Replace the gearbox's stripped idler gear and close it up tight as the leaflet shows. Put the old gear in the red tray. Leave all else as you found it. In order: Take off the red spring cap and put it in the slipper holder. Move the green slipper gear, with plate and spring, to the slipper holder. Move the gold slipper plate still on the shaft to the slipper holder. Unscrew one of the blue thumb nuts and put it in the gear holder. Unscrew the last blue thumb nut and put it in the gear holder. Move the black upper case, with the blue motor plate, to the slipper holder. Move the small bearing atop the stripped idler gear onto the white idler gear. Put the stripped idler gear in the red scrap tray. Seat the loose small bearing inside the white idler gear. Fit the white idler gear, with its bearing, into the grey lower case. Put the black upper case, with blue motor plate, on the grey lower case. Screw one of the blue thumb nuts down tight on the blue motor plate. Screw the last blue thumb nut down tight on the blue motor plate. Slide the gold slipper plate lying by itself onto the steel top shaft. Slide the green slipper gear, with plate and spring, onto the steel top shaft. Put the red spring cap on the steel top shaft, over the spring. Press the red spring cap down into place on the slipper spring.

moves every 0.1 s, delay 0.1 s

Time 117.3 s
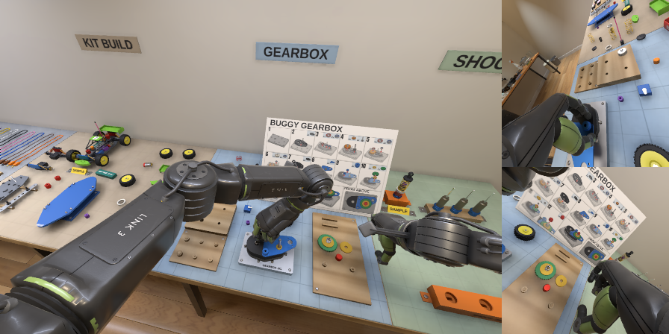C541 R580629325501600500521500598028t516517607i516577607m506543574r490540566l479539559e628554253 L513642340500600501598500521024t515473624i524432626m506435625r490459563l479461558e472573318

L499499499500555500500r500500502
L498499499501555500500l500500501
L498499498501555500500r500501501
L498499498500555500500m500501499r500501501
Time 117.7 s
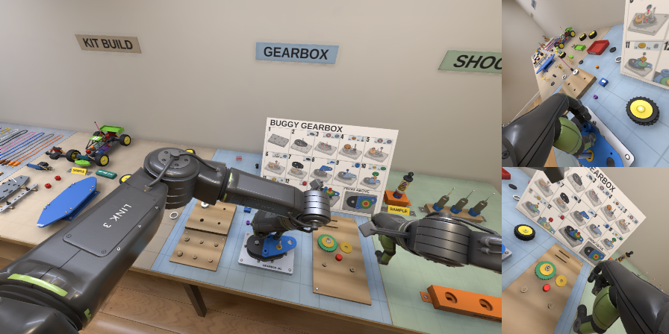C541 R580629325501600500521500598028t516517607i516577607m506543574r490540566l479539559e628554253 L513642340500600501582500443024t516473624i524433625m506433626r490459565l479461559e464568321

L499499498500555500500
L499498498500555500500
L499498498501555500500
L498498499501555499500
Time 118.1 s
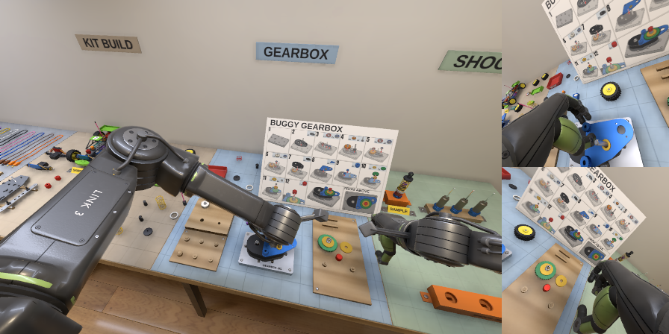C541 R580629325501600500521500598028t516517607i516577607m506543574r490540566l479539559e629554253 L513642340500600500504500400024t516473624i524433625m506434625r490460566l479461560e446557324

L498498499500555499500
L499498499500553499500
L499498500501544499500e474491495
L499498502501531499500e480499496
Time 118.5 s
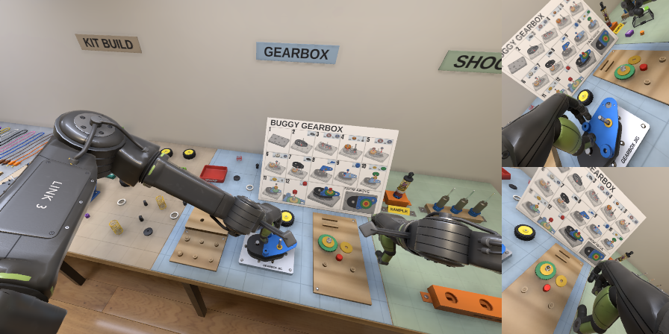C541 R580629325501600500521500598028t516517607i516577607m506543574r490540566l479539559e629554253 L513642339499600500439499421024t516473624i524433625m506434625r490460566l479461560e435552322

L499498502500516499500
L500497501
L500499500500501499500
hold
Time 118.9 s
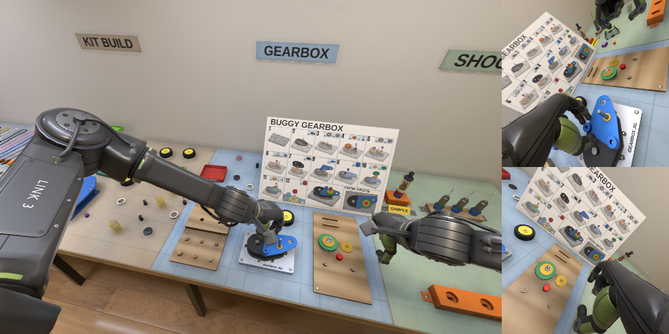C541 R580628325501600500521500598028t516517607i516577607m506543574r490540566l479539559e629554252 L513641340500600500423500436024t516473624i524433625m506434625r490460566l479461560e429550321

hold
L498499499500498500500t499495500i500503500m500504500
Le498506500
L498499499500498500500t500495500i500504500m500504500e495510499
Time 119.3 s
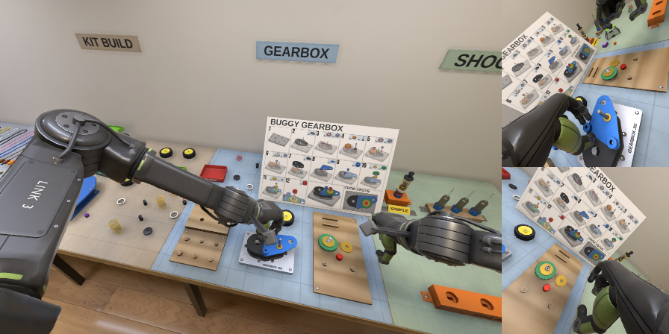C541 R580628325501600500521500598028t516517607i516577607m506543574r490540566l479539559e629554252 L513641340500600500424500435020t515470624i524435625m506436625r490460566l479461560e429551321

Re500500500 L499500500500496500500t500496500i500504500m500504500e495511500
L499501498500487501500t500501500i500504500e501513501
L500497499500476500500t501498499i500499500m500501500
L499501498500463500500t501493498i500500499m500502499r500500498l500500499
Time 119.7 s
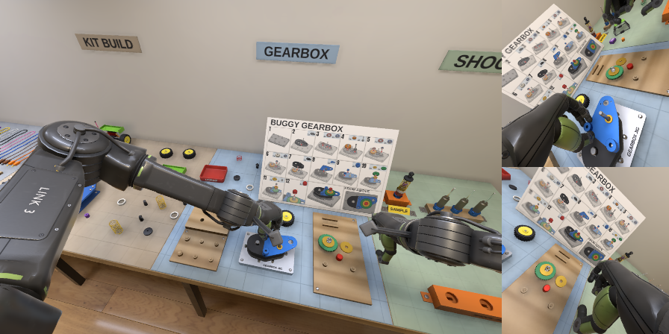C541 R580628325501600500521500598028t516517607i516577607m506543574r490540566l479539559e629554252 L513642340500600500434500425014t515468625i524439625m506439625r490460566l479461560e428555321

L500500499499452501500t501489497i499502499m500504498r500500497l501500497e532516505
L501500499499445501500t501488497i499504499m500504498r500500497e543512506
L501500500500444501500t502489496i499505498m500505497r500500497l501499497
L500500500500445501500t503487495i499505498m499505497r500500497
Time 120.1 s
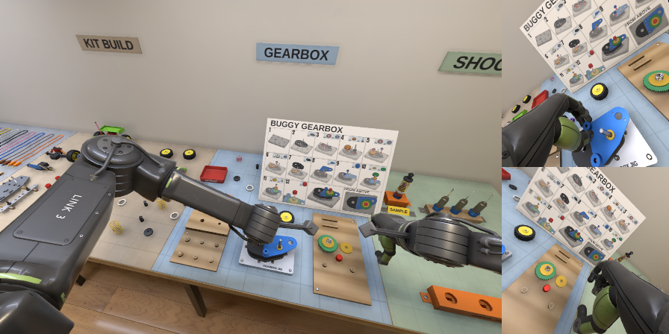C541 R580629325501600500521500598028t516517607i516577607m506543574r490540566l479539559e629554253 L513642340500600499500499400010t514465624i523439624m506441624r490460563l479461557e439562323

L500499501500445501500t503486495m499505498r500500497l500500498
L500500501500444500500i499506499r500500497l500500498
L499500501500444500500l500500498e537515492
L498500501499444501500r500499497l500499498e537499493
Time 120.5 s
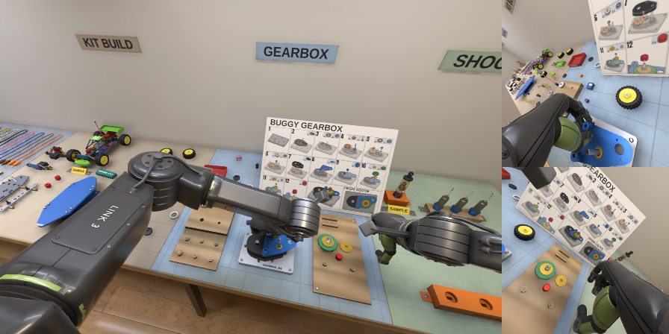C541 R580629325501600500521500598028t516517607i516577607m506543574r490540566l479539559e628554253 L513642340500600500580500439009t514464623i523440625m505441624r490460559l479460554e460572321

L499500501499445501500e537487494
L499500501499444500500
L499500501500444499500r499499499l500499499
L498500500500444499500
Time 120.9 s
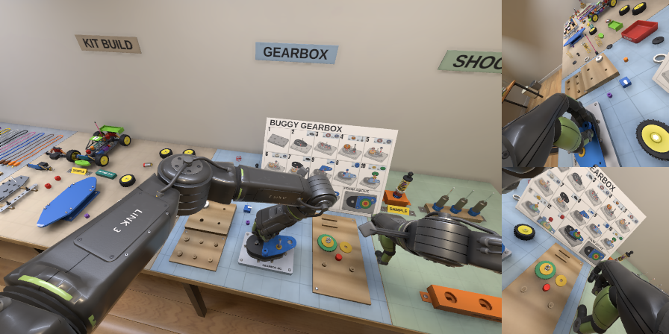C541 R580629325501600500521500598028t516517607i516577607m506543574r490540566l479539559e628554253 L513642340500600500600500507009t514464623i523440625m505441624r490459557l479459552e469570319

L499500500499445500500
L499500500499444499500r500499499l500499499
L499500499500444499500
L498500499500444499500
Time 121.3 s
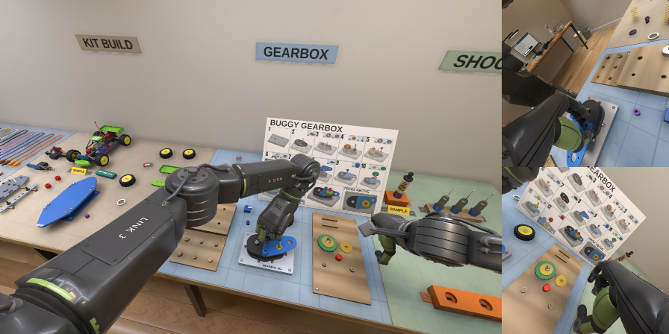C541 R580629325501600500521500598028t516517607i516577607m506543574r490540566l479539559e628554253 L513642340500600500563500578009t515464623i523439625m505441624r490458556l478458551e473575317

L499500499499447499500
L499499499499456499500
L499499498500468499500
L500499498500483499500
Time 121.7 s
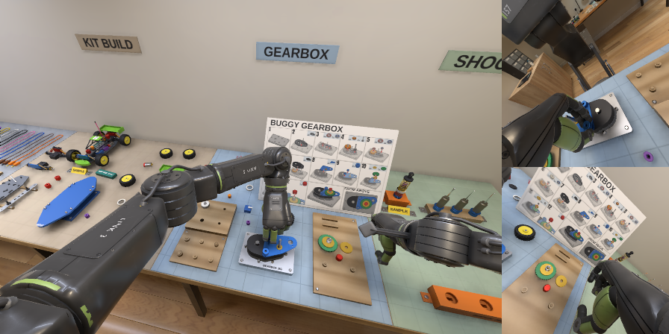C541 R580629325501600500521500598028t516517607i516577607m506543574r490540566l479539559e629554252 L513642339500600500493500600009t516464623i523439625m505441624r490458556l478458551e459580319

L500499498500494499500t501489497m501503499r500499500
Lt501487496m501504499
Li499507497
Lt500487495
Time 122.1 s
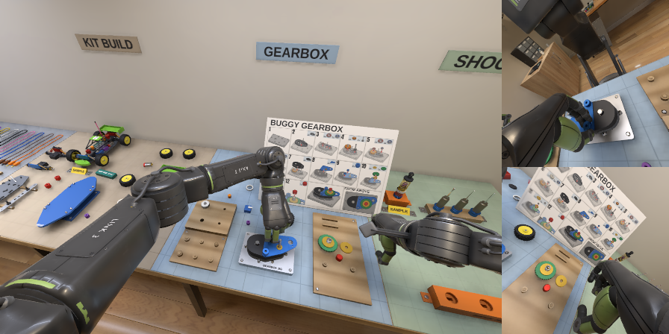C541 R580629325501600500521500598028t516517607i516577607m506543574r490540566l479539559e629554252 L513642339500600500487500599009t516465624i523439625m506442624r490457556l478458551e457580319

L499498499t500488496i499505498m499503499
L498496500
Lt500489497m500502499
Lt500492497i499504499
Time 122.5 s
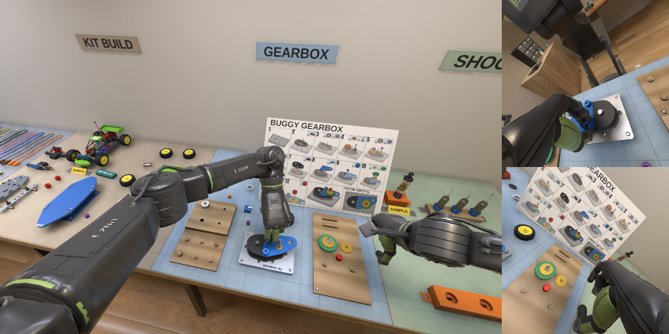C541 R580629325501600500521500598028t516517607i516577607m506543574r490540566l479539559e629554252 L513641339500600500488500599009t515464624i523439625m506441625r490457556l478458551e457580319

Lt499495498i499503499m500501499
hold
hold
hold
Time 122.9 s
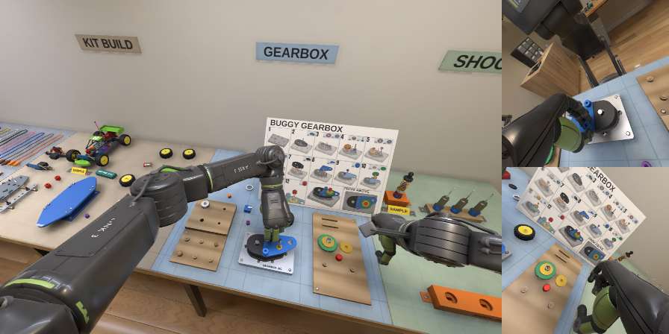C541 R580629325501600500521500598028t516517607i516577607m506543574r490540566l479539559e629554252 L513641340500600500488500599010t515464623i523439625m506440625r490457556l478458551e457580319

L499493499
L499488499
L495486498
L489488497
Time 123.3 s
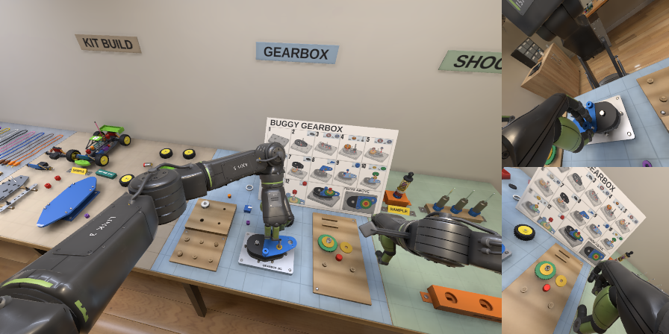C541 R580629325501600500521500598028t516517607i516577607m506543574r490540566l479539559e629554252 L513638340500600500488500599010t514464623i523439625m506440625r490457556l478458551e456579320

L478492496
L466497495
L456501493
L451502492e454498496
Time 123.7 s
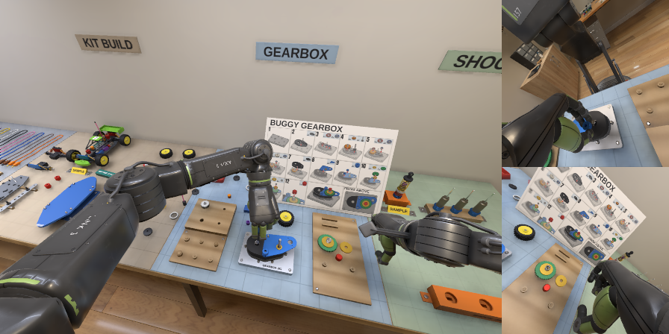C541 R580629325501600500521500598028t516517607i516577607m506543574r490540566l479539559e628554252 L502636338500600500488500599010t514464623i523439625m506440625r490457556l478458551e445578320

L449501492
L450501493
L451503492
L454505493t501493498i500505499m500503499
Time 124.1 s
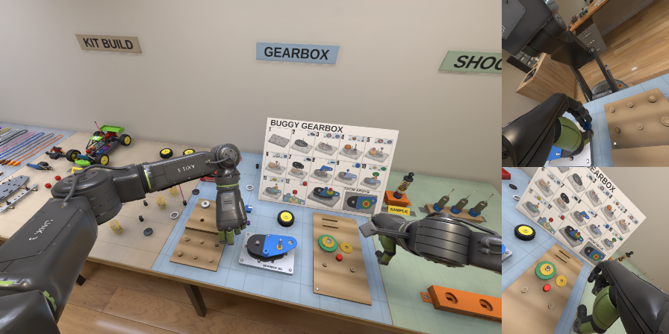C541 R580629325501600500521500598028t516517607i516577607m506543574r490540566l479539559e629554252 L478637335501600500488500599010t514464623i523439625m506440625r490457556l478458551e421577316

L463511494
L473517496500500501500
L484521497
L492522498
